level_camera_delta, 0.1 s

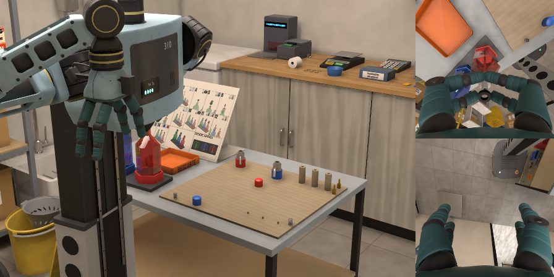R -177 354 1007, 0 100 0, 48 0 88, 112, tips 19 -66 131, 19 66 131, -19 66 131, -19 -66 131. L -198 620 1924, -5 100 -1, 21 0 -98, 0, tips 19 6 109, 19 -7 108, -19 -17 108, -19 16 108. Base. Camera 839, 0 33 94, 100 1 0

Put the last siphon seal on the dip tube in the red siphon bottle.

R500500500i500500500m500500500r500500500 L498502500500500501501t500499499i500501499m500502499r500498499 B500500500
